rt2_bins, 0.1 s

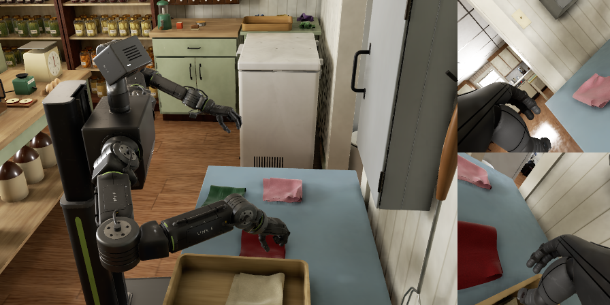R 498 -328 870, 10 5 -99, 88 47 11, 29, tips 12 18 104, 20 61 105, 5 60 105, -8 34 55, -18 33 49. L 407 319 927, 47 -16 -87, -82 28 -50, 34, tips 12 -16 104, 20 -62 106, 5 -63 105, -8 -34 55, -18 -33 50. Base. Camera 379 -1286 1675, 0 88 -47, 100 -2 -3

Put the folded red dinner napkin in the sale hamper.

0 128 138 127 128 128 140 161 128 128 128 128 128 128 128 128 128 128 128 128 128 128 128 128 128 128 128 128 128 146 128 128 128 128 128 128 128 128 128 128 128 128 128 128 128 128 128 128
